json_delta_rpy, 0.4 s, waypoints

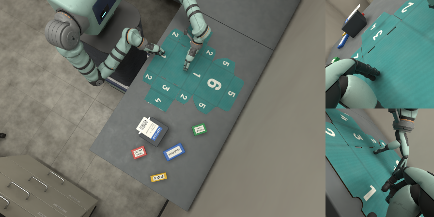R 335 8 822, 20 4 -98, 95 23 21, 27, tips 13 12 91, 13 67 91, 5 37 63. L 510 59 814, 0 -1 -100, -16 99 -1, 81, tips 13 10 103, 18 -89 104, 4 -89 105. Base. Camera 612 -402 1888, -8 14 -99, 87 50 0

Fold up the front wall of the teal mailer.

{"right": {"position": {"x": -1.0, "y": 3.3, "z": -4.1}, "rotation": {"roll": 0.3, "pitch": 0.1, "yaw": 0.2}, "grip": 0.27, "thumb": {"thumb_x": 0.4, "thumb_y": 1.1, "thumb_z": -0.4}, "index": {"index_x": 0.5, "index_y": -1.3, "index_z": -0.5}, "middle": {"middle_x": 0.0, "middle_y": 0.1, "middle_z": -0.2}}, "left": {"position": {"x": -1.4, "y": 0.7, "z": -16.0}, "rotation": {"roll": 0.4, "pitch": 0.0, "yaw": 0.1}, "middle": {"middle_x": -0.4, "middle_y": -0.7, "middle_z": 0.5}}}
